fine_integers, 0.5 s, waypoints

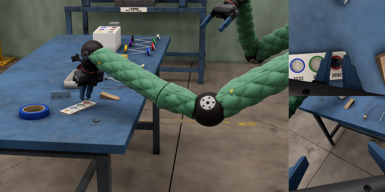R 575 -125 260, 53 59 -61, 72 -70 -4, 110. L 1042 227 36, 28 -23 -93, -65 -76 0, 19. Camera 411 1950 661, 21 -92 -33, -98 -22 -1
57480,-12477,26049,-23324,-9537,-11223,11000,104237,22693,3636,27875,-10321,5207,1932

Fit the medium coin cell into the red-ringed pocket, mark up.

57491,-12489,26028,-23328,-9545,-11234,11000,103905,22613,2812,27861,-10318,5189,1790
